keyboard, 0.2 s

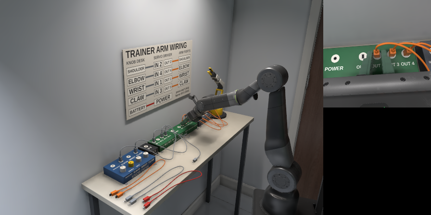R 127 586 1370, -56 70 44, 61 -1 79, 17. Base. Camera 1463, 0 34 94, 100 1 0

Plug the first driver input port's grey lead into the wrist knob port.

-
